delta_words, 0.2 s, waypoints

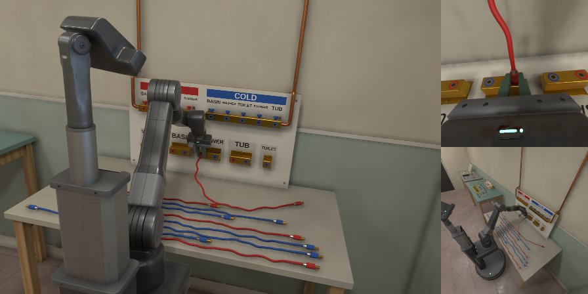R -56 588 1516, 10 90 42, -97 0 23, 16. Base. Camera 1531, 2 34 94, 100 -6 0

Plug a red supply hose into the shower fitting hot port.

R right 4 up 2 away 16 tipaway 2 close 16 B500500500
